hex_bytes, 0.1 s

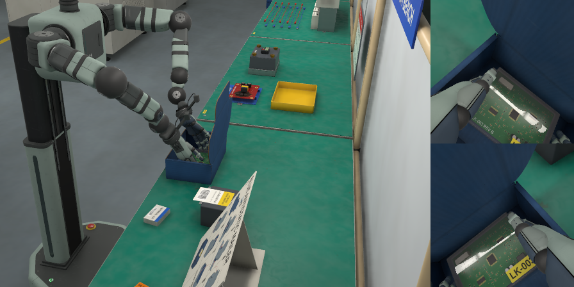R -59 864 1561, 42 47 78, 33 72 -61, 25, tips 47 87 63, 22 121 81, 5 129 85, -14 122 81. L -52 866 1618, 12 48 -87, -51 -72 -46, 25, tips 47 -87 62, 23 -121 82, 4 -129 85, -14 -122 82. Base. Camera 940, 1 47 88, 100 -2 0

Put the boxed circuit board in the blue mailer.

80280C7EF800800800BB68008008008008008008008008008008008008007F67EB800800800B4B8008008008008008008008008007F681280D800800800
